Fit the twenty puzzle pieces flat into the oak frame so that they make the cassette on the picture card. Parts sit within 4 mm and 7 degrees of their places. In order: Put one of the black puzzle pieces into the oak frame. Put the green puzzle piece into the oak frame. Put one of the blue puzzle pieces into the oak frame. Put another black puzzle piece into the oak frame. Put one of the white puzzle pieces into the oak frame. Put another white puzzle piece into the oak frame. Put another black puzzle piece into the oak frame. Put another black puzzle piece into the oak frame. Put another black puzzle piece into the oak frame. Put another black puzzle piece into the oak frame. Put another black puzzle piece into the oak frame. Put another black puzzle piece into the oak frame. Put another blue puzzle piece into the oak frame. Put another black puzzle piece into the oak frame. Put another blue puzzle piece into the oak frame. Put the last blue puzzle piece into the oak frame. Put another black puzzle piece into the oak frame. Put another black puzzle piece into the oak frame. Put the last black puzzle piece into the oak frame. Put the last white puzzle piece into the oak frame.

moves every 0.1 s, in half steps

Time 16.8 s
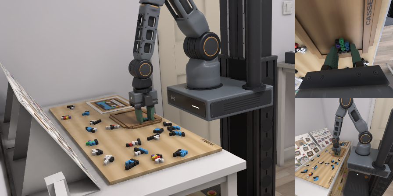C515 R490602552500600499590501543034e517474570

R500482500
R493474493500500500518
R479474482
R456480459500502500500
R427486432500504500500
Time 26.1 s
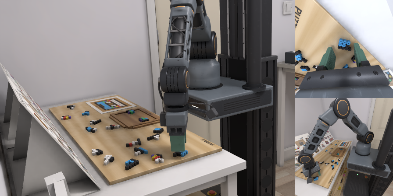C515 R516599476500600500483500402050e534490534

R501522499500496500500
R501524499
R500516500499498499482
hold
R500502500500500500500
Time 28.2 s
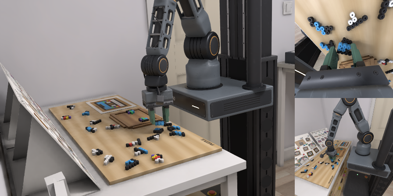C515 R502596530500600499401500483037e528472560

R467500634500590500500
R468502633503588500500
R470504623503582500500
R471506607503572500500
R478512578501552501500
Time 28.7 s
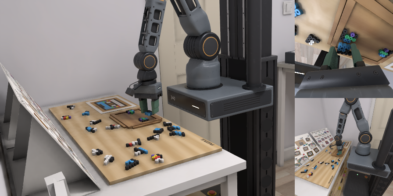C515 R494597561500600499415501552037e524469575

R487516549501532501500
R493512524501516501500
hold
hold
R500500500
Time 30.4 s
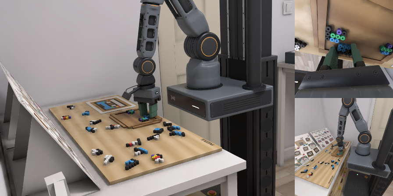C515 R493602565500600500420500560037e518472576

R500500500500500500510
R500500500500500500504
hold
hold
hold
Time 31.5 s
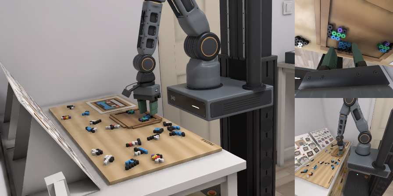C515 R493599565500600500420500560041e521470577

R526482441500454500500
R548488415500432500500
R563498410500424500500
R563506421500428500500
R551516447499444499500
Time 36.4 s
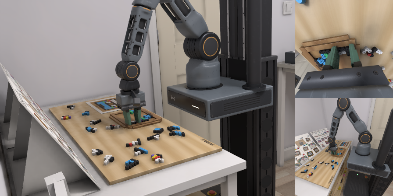C515 R479602548500600500410500457029e512477568

hold
R500500500500500500510
R500500500500500500504
hold
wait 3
R500496500
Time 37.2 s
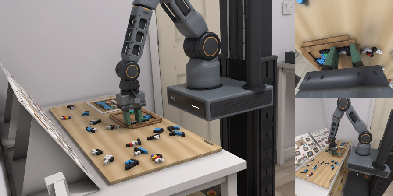C515 R479602548500600500410500457033e512477568

R500488500
R501480496500498500525
R506474480500492500500
R512478455500480500500
R520484418500464500500
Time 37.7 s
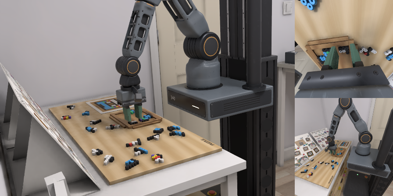C515 R479597545500600500412500453033e517475568

R527492394500452500500
R530496383500448500500
R529498381499448499500
R529500381499448499500
R532502381499448499500
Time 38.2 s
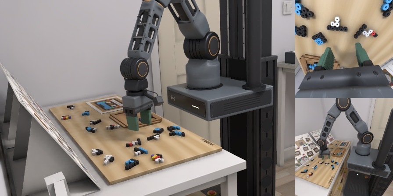C515 R487595517500600500439500420058e521479554

R532500381499448499500
R530500380497448500500
R530500380497448500500
R530502386500450500500
R526506395500454500500
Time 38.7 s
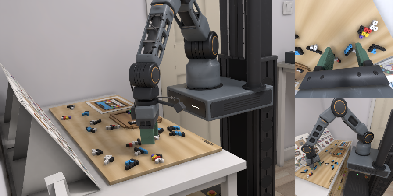C515 R496595484500600500486500401058e525489539

R520512412499462499500
R514522438497474500500
R509524463497484500500
R503514486
hold
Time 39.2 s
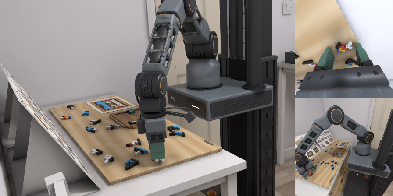C515 R499600469500600499508499400058e526498531

hold
hold
hold
R500514500
R501524499500500500483
R501520499
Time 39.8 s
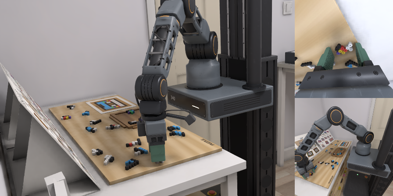C515 R499602469500600499508499400058e525499530

hold
hold
hold
hold
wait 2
R499498501500500500494
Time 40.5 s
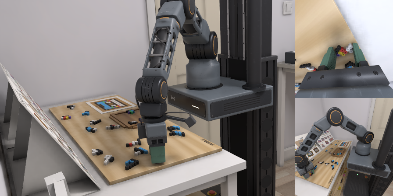C515 R500603469500600499508499400046e525499530

R499484501
R500472503500502500500
R497468517500512500500
R493474538500526500500
R484482575501550499500
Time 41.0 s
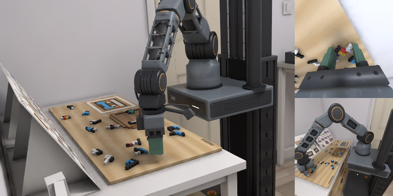C515 R499597473500600499499499400045e526494533

R478488606501572499500
R475494623501584499500
R475498626501586501500
R475500626503586500500
R474500627503586500500
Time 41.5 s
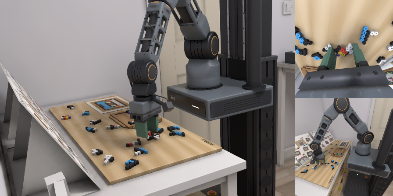C515 R493596503500600499433499425045e523481549

R473500626501586499500
R474500624500586500500
R474500624501586501500
R474500624503584500500
R475504614503578500500
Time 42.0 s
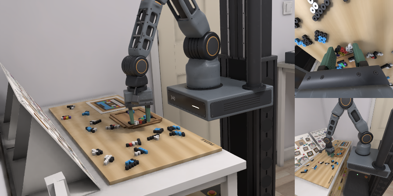C515 R486596532500600499401500486045e520474564

R478508600500570500500
R486512573500550500500
R491516545503530500500
R496512521503514500500
hold
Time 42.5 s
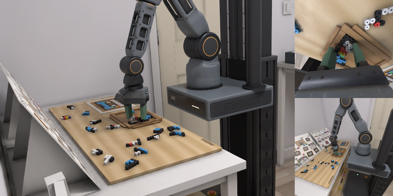C515 R482599552500600500405500533045e516474571

hold
hold
hold
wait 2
R499504499
R499506499
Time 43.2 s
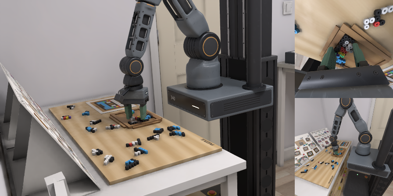C515 R482599552500600500405500533045e516474571

R500508500
R500510500
R500510500
hold
hold
hold
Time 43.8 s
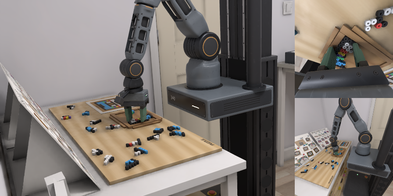C515 R482601552500600500405500533045e514475570

R500500500500500500510
R500500500500500500504
hold
hold
R500496500
R500490500
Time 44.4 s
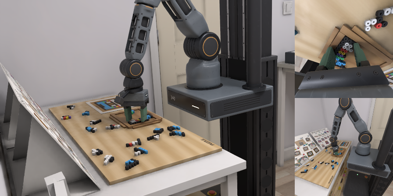C515 R482601552500600500405500533049e515475570

R499482493500500500492
R496478479
R489480452
R478486418500498500500
R472494392500496500500
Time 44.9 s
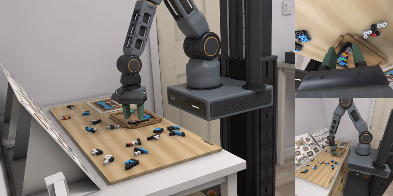C515 R480596542500600500405500532041e517475567

R472498384500496500500
R474500382500496500500
R472500384
R472500384497496500500
R472500384497496500500
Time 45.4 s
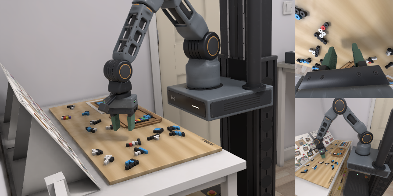C515 R473596512500600500404500529041e514484553

R472502384499496501500
R471502382500496500500
R472502387
R475506398497496500500
R479512416
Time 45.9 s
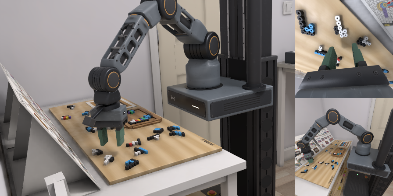C515 R466596482500600500403500526041e510500538

R485522442499498501500
R492522469
R497514489
hold
hold
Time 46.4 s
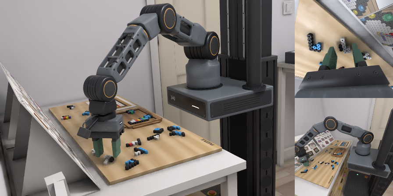C515 R464600474500600499403500525041e509509534

hold
hold
R497510500
R497522500500498500482
R499520501
hold
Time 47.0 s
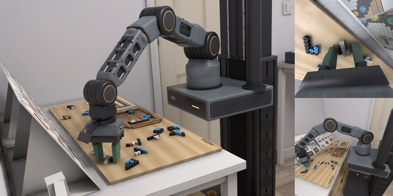C515 R464603474500600499403500524040e508511533

hold
hold
hold
R500498500
R500484500500500500494
R500470503500502500500
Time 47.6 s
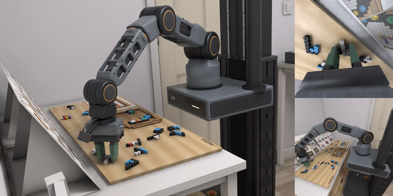C515 R464602474500600499403500524028e508510533

R501468516500514500500
R503474537500528500500
R504482572500554500500
R507488600501576499500
R508494616500588497500
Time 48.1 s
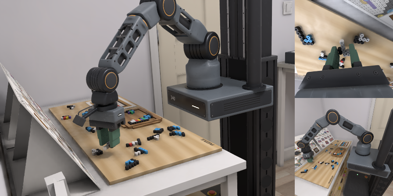C515 R465596488500600499418500557028e510497541

R508498619501592499500
R509500620501592499500
R508500619500592500500
R508500619500590500500
R508500619503590500500
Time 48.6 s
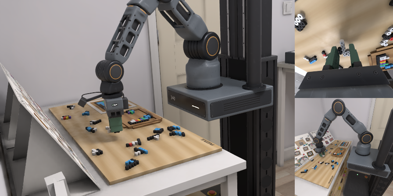C515 R466596516500600498478502598028e511484556

R508500619503592500500
R509500617501592499500
R509500617500592500500
R508500616500590500500
R507502609501582499500
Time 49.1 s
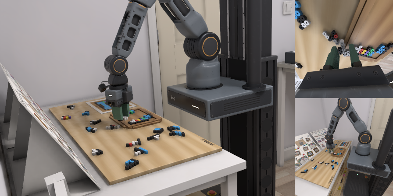C515 R469596550500600499564501577028e512476571

R507506595501572499500
R504512569503554500500
R503516542501534501500
R500512520
R499504507500504500500
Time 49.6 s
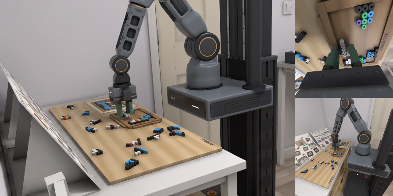C515 R470599566500600499590501544028e510475578

hold
R499500499
hold
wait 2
R500502500
R500504500
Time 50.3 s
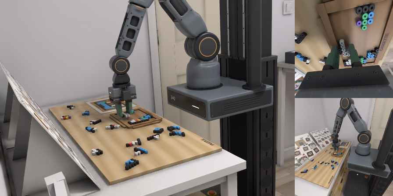C515 R470599566500600499590501544028e510475578

R500506500
R500506500
R500508500
R500510500
R500512500
